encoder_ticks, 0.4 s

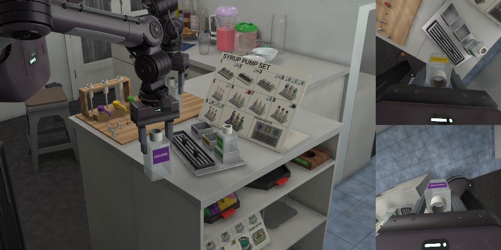R joints 122 38 -128 104 -68 21 32, 487 -201 261, -1 0 -100, -87 -49 0, 55. L joints 116 39 -120 102 -74 17 40, 491 199 260, -1 0 -100, 94 -33 -1, 55. Torso joints 814. Base. Camera 622 -1171 783, -5 90 -43, 100 5 -1
3440,2475,594,3230,1278,2282,2416,55,3372,2495,682,3204,1210,2244,2506,55,814,0,0,2048

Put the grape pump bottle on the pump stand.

3440,2475,594,3231,1278,2282,2416,46,3302,2483,702,3092,1208,2220,2772,45,814,0,0,2048
